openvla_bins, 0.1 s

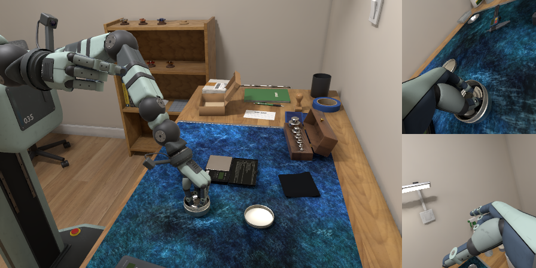R -123 -95 454, 96 8 27, 25 18 -95, 61, tips 13 -11 103, 13 89 104, 5 37 63, -9 34 56. L -15 184 781, -4 94 34, -89 -18 41, 2, tips 13 -30 104, 13 -51 105, 6 -38 53, -9 -37 47. Camera 562, -5 -87 -49

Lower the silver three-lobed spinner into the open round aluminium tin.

128 128 128 128 128 128 193 128 128 128 128 128 128 128 128 128 128 128 128 128 128 128 128 128 128 0 128 133 130 127 122 130 128 128 128 128 128 128
